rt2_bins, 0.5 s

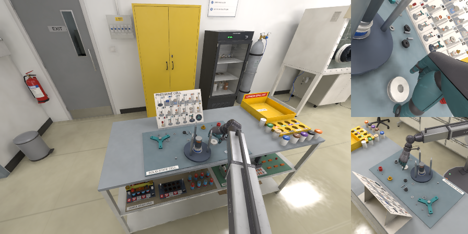R 799 -71 43, 13 -11 -99, 69 73 1, 47, tips 15 2 122, 15 93 122, 6 36 87, -8 32 78, -18 32 70. Base. Camera 43 175 757, 82 4 -57, 5 -100 0

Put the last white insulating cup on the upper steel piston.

0 126 128 120 128 128 128 143 128 131 128 128 124 129 128 128 128 128 128 128 128 128 128 128 128 128
